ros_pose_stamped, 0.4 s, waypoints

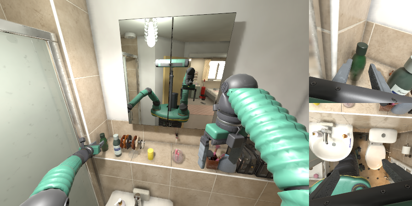R 361 -270 1535, 0 0 -100, 0 -100 0, 110. L 785 306 1313, 92 -3 -38, -4 -100 0, 44. Base. Camera 125 -13 1852, 93 -13 -35, -14 -99 0
right_pose: {position: {x: 0.3605, y: -0.2700, z: 1.5345}, orientation: {x: -1.000, y: 0.000, z: 0.000, w: 0.000}}
right_gripper: {position: 0.1100}
left_pose: {position: {x: 0.7847, y: 0.3064, z: 1.3135}, orientation: {x: 0.831, y: -0.016, z: 0.557, w: 0.009}}
left_gripper: {position: 0.0443}
base: {forward: 0.0000, left: 0.0000, turn_left: 0.000}

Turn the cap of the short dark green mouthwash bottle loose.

right_pose: {position: {x: 0.3607, y: -0.2693, z: 1.5346}, orientation: {x: -1.000, y: 0.000, z: 0.000, w: 0.000}}
left_pose: {position: {x: 0.8732, y: 0.3076, z: 1.3115}, orientation: {x: 0.829, y: -0.016, z: 0.560, w: 0.009}}
base: {forward: 0.0001, left: -0.0001, turn_left: 0.000}
